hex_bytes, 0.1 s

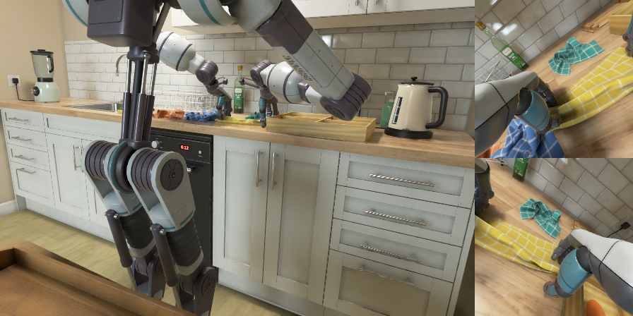R 145 197 1426, 1 100 1, 48 -1 88, 58, tips 22 18 153, 30 96 155, 6 96 155. L -67 198 1557, 0 100 2, -47 1 -88, 25, tips 22 -39 152, 30 -86 154, 6 -84 154. Base. Camera 1128, 1 25 97, 100 -3 0

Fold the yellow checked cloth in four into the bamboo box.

800800800800800800801800800800800800800800800800800800800800800800C2F7FF8117FE8007F27FD800800800800800800
